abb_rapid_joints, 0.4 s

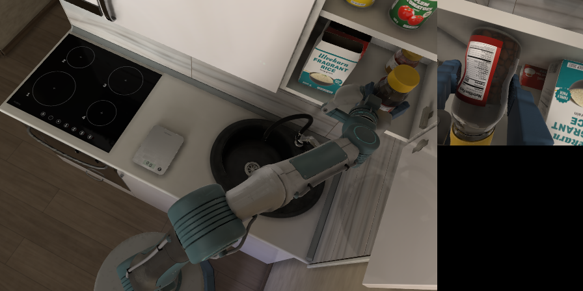R joints 35 19 87 81 29 -90, 709 -331 724, 94 -7 -32, 8 100 1, 82. Torso joints 444. Camera 84 -126 1414, 38 12 -92, 43 -90 6
MoveAbsJ [35.2,18.8,87.3,80.7,29.4,-89.7], vmax, fine, tool0;
g_MoveTo 82.5;
Set_torso [444.3];

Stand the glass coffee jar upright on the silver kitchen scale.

MoveAbsJ [35.3,18.1,86.1,77.8,29.8,-86.6], vmax, fine, tool0;
g_MoveTo 73.8;
